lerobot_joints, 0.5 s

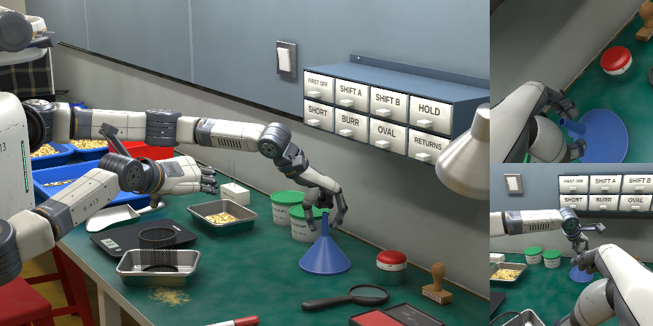R joints 70 42 -66 113 85 -37 38, 416 68 239, -18 69 -70, 78 54 32, 96, tips 15 -9 124, 21 102 125, 3 102 125, -12 102 122, -28 101 104. L joints 81 30 -80 43 54 -61 49, 659 310 98, 1 -1 -100, -87 -50 0, 32, tips 15 -23 124, 23 -70 125, 7 -70 125, -10 -40 66, -22 -39 60. Torso joints 485. Camera 905 -1350 722, -24 93 -28, 97 24 -2
{"right_j1.pos": 69.8, "right_j2.pos": 42.2, "right_j3.pos": -66.0, "right_j4.pos": 113.4, "right_j5.pos": 84.7, "right_j6.pos": -36.6, "right_j7.pos": 38.0, "right_grip.pos": 100, "right_thumb_x.pos": 15.4, "right_thumb_y.pos": -8.6, "right_thumb_z.pos": 124.1, "right_index_x.pos": 21.1, "right_index_y.pos": 102.1, "right_index_z.pos": 125.4, "right_middle_x.pos": 3.5, "right_middle_y.pos": 101.8, "right_middle_z.pos": 125.2, "right_ring_x.pos": -12.5, "right_ring_y.pos": 102.4, "right_ring_z.pos": 121.6, "right_little_x.pos": -28.2, "right_little_y.pos": 101.1, "right_little_z.pos": 103.8, "left_j1.pos": 81.5, "left_j2.pos": 30.4, "left_j3.pos": -79.9, "left_j4.pos": 42.5, "left_j5.pos": 54.1, "left_j6.pos": -61.4, "left_j7.pos": 48.9, "left_grip.pos": 33, "left_thumb_x.pos": 15.1, "left_thumb_y.pos": -23.3, "left_thumb_z.pos": 124.1, "left_index_x.pos": 23.5, "left_index_y.pos": -70.0, "left_index_z.pos": 124.9, "left_middle_x.pos": 6.8, "left_middle_y.pos": -69.8, "left_middle_z.pos": 124.9, "left_ring_x.pos": -9.7, "left_ring_y.pos": -40.2, "left_ring_z.pos": 65.8, "left_little_x.pos": -21.5, "left_little_y.pos": -39.2, "left_little_z.pos": 60.0, "t1.pos": 484.6}

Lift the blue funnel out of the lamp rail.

{"right_j1.pos": 69.8, "right_j2.pos": 42.2, "right_j3.pos": -66.0, "right_j4.pos": 113.4, "right_j5.pos": 84.7, "right_j6.pos": -36.6, "right_j7.pos": 38.0, "right_grip.pos": 100, "right_thumb_x.pos": 15.5, "right_thumb_y.pos": -8.6, "right_thumb_z.pos": 124.2, "right_index_x.pos": 21.0, "right_index_y.pos": 102.4, "right_index_z.pos": 125.6, "right_middle_x.pos": 3.5, "right_middle_y.pos": 101.7, "right_middle_z.pos": 125.2, "right_ring_x.pos": -12.4, "right_ring_y.pos": 101.8, "right_ring_z.pos": 121.6, "right_little_x.pos": -28.1, "right_little_y.pos": 101.1, "right_little_z.pos": 103.8, "left_j1.pos": 81.5, "left_j2.pos": 30.4, "left_j3.pos": -80.0, "left_j4.pos": 42.6, "left_j5.pos": 54.0, "left_j6.pos": -61.4, "left_j7.pos": 49.0, "left_grip.pos": 0, "left_thumb_x.pos": 17.1, "left_thumb_y.pos": -49.1, "left_thumb_z.pos": 118.2, "left_index_x.pos": 22.6, "left_index_y.pos": -54.5, "left_index_z.pos": 122.2, "left_middle_x.pos": 5.8, "left_middle_y.pos": -53.7, "left_middle_z.pos": 121.2, "left_ring_x.pos": -9.7, "left_ring_y.pos": -40.2, "left_ring_z.pos": 63.8, "left_little_x.pos": -21.5, "left_little_y.pos": -39.2, "left_little_z.pos": 58.0, "t1.pos": 484.6}
